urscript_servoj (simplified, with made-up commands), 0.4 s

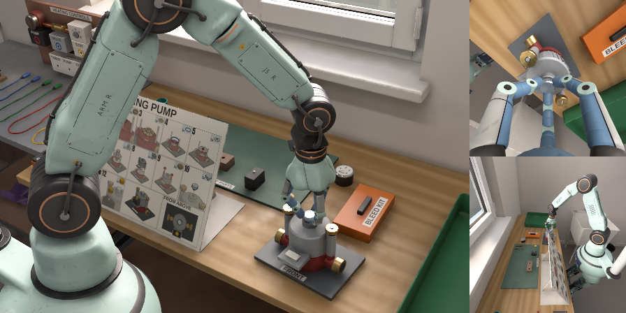R joints 40 22 114 8 39 22, 325 -287 141, 0 0 -100, 38 -93 0, 19, tips 0 -18 146, 16 8 146, -15 9 146. Torso joints 280. Base. Camera -443 -704 936, 63 50 -59, 57 -82 -7
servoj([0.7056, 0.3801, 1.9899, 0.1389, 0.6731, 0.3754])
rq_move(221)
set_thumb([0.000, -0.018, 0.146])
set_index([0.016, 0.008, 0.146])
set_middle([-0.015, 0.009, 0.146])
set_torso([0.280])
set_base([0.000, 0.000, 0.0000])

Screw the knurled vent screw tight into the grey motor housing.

servoj([0.7048, 0.3808, 1.9883, 0.1362, 0.6755, 1.2644])
rq_move(247)
set_thumb([0.000, -0.006, 0.140])
set_index([0.000, 0.001, 0.137])
set_middle([-0.001, -0.002, 0.137])
set_base([0.000, 0.000, 0.0004])
